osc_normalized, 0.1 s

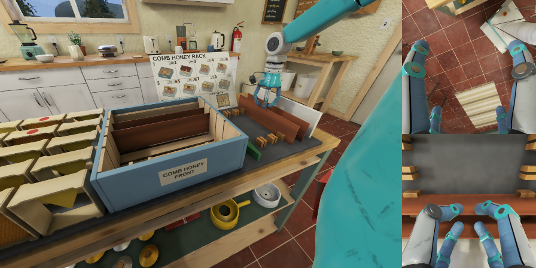R 357 -668 108, 0 1 -100, 37 -93 -1, 26, tips 0 -20 123, 20 0 123, 0 20 123, -20 0 123. L 323 341 447, 0 0 -100, 0 -100 0, 126, tips 0 73 123, 73 0 123, 0 -73 123, -73 0 123. Base. Head -46 34. Camera 138 -64 358, 58 -59 -56, -72 -70 0

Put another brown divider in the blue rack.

[-0.001, 0.002, -0.034, 0.000, 0.000, 0.000, 0.59, 0.000, 0.000, 0.000, 0.000, 0.000, 0.000, 0.000, 0.000, 0.000, 0.000, 0.000, 0.000, 0.000, 0.000, 0.000, 0.000, 0.000, 0.000, -1.00, 0.000, 0.000, 0.000, 0.000, 0.000, 0.000, 0.000, 0.000, 0.000, 0.000, 0.000, 0.000, 0.000, 0.000, 0.000, 0.000, 0.000]
